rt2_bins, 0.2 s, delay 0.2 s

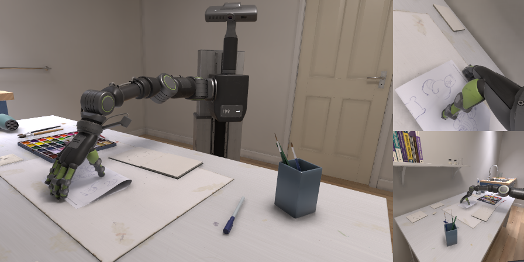R 568 -541 20, -13 10 -99, 78 -61 -16, 83, tips 18 -3 113, 25 115 100, 7 117 105, -11 117 100, -32 110 81. Camera 1197 -370 317, -95 18 -25, 18 98 2

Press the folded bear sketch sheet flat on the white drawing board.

0 126 128 134 128 128 126 0 127 118 124 128 128 128 128 128 128 128 128 128 128 128 128
